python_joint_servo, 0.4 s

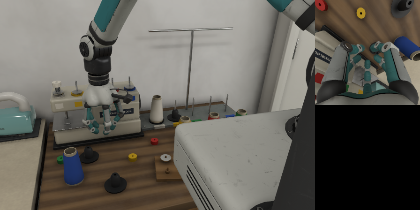R joints -32 48 92 0 41 -52, 554 306 109, 0 -1 -100, 11 99 -1, 36, tips 0 -26 147, 25 -8 147, 15 21 147, -16 21 147, -25 -8 146. Torso joints 748. Base. Camera -156 340 524, 86 -26 -44, -28 -96 2
arm.servo_j([-0.554, 0.833, 1.602, -0.006, 0.709, -0.900])
arm.gripper.move(0.036)
arm.move_thumb(0.000, -0.026, 0.147)
arm.move_index(0.025, -0.008, 0.147)
arm.move_middle(0.015, 0.021, 0.147)
arm.move_ring(-0.016, 0.021, 0.147)
arm.move_little(-0.025, -0.008, 0.146)
torso.move(0.748)
base.move(0.000, 0.000, 0.000)

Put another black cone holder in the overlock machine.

arm.servo_j([-0.631, 0.915, 1.488, 0.002, 0.737, -0.829])
arm.move_thumb(0.000, -0.026, 0.146)
arm.move_ring(-0.015, 0.021, 0.147)
